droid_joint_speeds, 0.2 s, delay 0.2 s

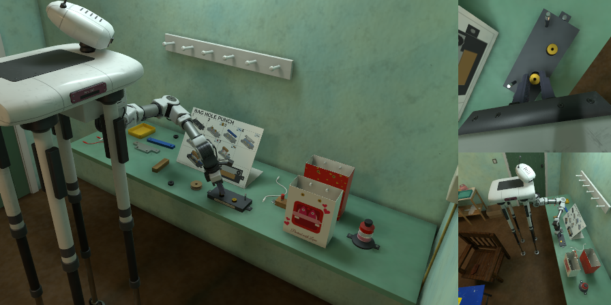R joints -6 82 106 125 126 76 -77, 498 -376 814, 24 -26 -93, -74 -67 0, 21. Torso joints 664. Base. Camera -726 -1129 1834, 75 44 -50, 53 -85 4

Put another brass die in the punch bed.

[0.00, -0.03, 0.05, -0.03, 0.06, -0.03, -0.01, 1.00, 0.000, 0.000, 0.000, 0.00]
